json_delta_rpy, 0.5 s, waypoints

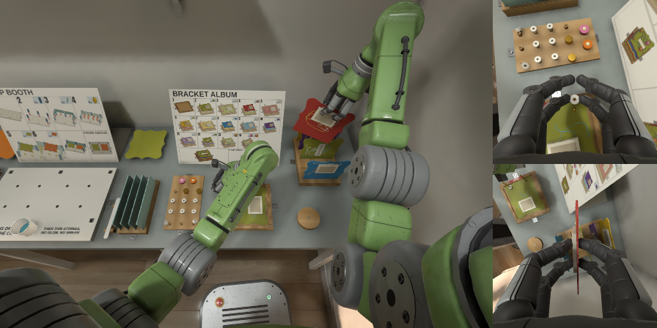R 571 -297 320, 9 20 -98, 92 -39 0, 2, tips 18 -8 145, 18 10 146, -18 10 146, -18 -8 146. L 480 55 85, 16 52 -84, 96 -29 0, 1, tips 18 9 145, 18 -8 144, -18 -14 146, -18 14 146. Base. Head -5 57. Camera 103 -7 793, 54 -5 -84, -9 -100 0

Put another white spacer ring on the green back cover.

{"right": {"position": {"x": 0.6, "y": -0.8, "z": -0.4}, "rotation": {"roll": 0.1, "pitch": 0.0, "yaw": 0.0}, "grip": 0.00, "thumb": {"thumb_x": 0.0, "thumb_y": 19.2, "thumb_z": -10.6}, "index": {"index_x": 0.0, "index_y": -28.7, "index_z": -16.9}, "middle": {"middle_x": 0.0, "middle_y": -31.4, "middle_z": -18.8}, "ring": {"ring_x": 0.0, "ring_y": 29.9, "ring_z": -17.9}}, "left": {"position": {"x": 1.2, "y": 0.8, "z": -1.4}, "rotation": {"roll": 0.0, "pitch": 0.0, "yaw": -0.2}, "grip": 0.00, "thumb": {"thumb_x": 0.0, "thumb_y": -5.1, "thumb_z": -2.2}, "index": {"index_x": 0.0, "index_y": 6.7, "index_z": -3.2}, "middle": {"middle_x": 0.0, "middle_y": 13.8, "middle_z": -6.1}, "ring": {"ring_x": 0.0, "ring_y": -13.8, "ring_z": -6.1}}, "base": {"forward": -0.1, "left": 0.0, "turn_left": 0.0}}
